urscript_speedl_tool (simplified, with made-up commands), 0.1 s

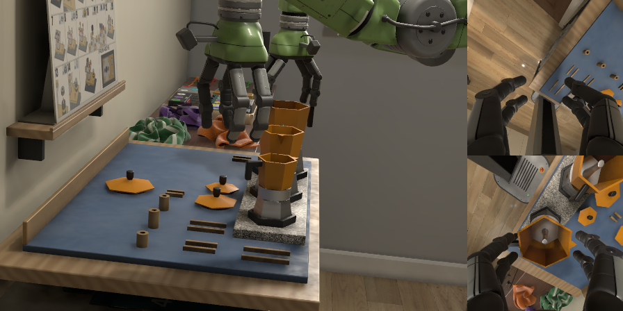R 136 304 1588, 0 100 0, -86 0 -50, 98, tips 18 -57 146, 18 57 147, -18 57 147, -18 -57 147. L 14 244 1050, 0 100 0, -48 0 88, 61, tips 18 38 146, 18 -38 147, -18 -38 147, -18 38 147. Base. Camera 1329, 2 26 96, 100 -8 0

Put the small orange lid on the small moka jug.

right: speedl(in_tool([0.015, 0.043, -0.088, 0.01, 0.00, -0.22]), a=5)
right: rq_move(79)
right: set_thumb([0.000, 0.055, 0.000])
right: set_index([0.000, -0.048, 0.000])
right: set_middle([0.000, -0.055, 0.000])
right: set_ring([0.000, 0.053, 0.000])
left: speedl(in_tool([0.000, 0.000, 0.000, 0.00, 0.00, 0.00]), a=5)
left: rq_move(133)
left: set_thumb([0.000, 0.000, 0.000])
left: set_index([0.000, 0.000, 0.000])
left: set_middle([0.000, 0.000, 0.000])
left: set_ring([0.000, 0.000, 0.000])
set_base([0.000, 0.000, 0.00])
